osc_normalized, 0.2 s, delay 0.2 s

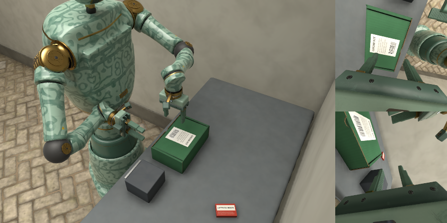R 362 -160 935, 99 -3 -13, 13 0 99, 40. L 446 -31 965, 1 0 -100, -100 3 -1, 70. Base. Camera 855 -723 1744, -39 62 -68, 86 51 -3

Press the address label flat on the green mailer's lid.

[0.000, 0.000, 0.000, 0.000, 0.000, 0.000, 0.27, 0.002, 0.002, 0.009, 0.000, 0.000, 0.000, -0.28, 0.000, 0.000, 0.000]
